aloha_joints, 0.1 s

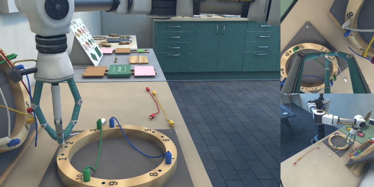R joints 101 26 -93 69 -92 91 -63, 677 -108 848, 4 -9 -100, 26 -96 10, 9, tips 0 -12 198, 8 4 198, -9 5 198. Torso joints 244. Base. Camera 506 465 1145, -2 -95 -32, -100 3 0
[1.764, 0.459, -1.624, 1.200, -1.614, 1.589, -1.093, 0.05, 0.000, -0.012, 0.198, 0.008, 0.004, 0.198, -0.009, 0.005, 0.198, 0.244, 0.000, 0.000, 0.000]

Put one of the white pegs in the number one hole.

[1.756, 0.456, -1.626, 1.194, -1.615, 1.586, -1.097, 0.00, 0.000, 0.000, 0.194, -0.008, -0.005, 0.191, 0.007, -0.004, 0.191, 0.244, 0.000, 0.000, 0.000]
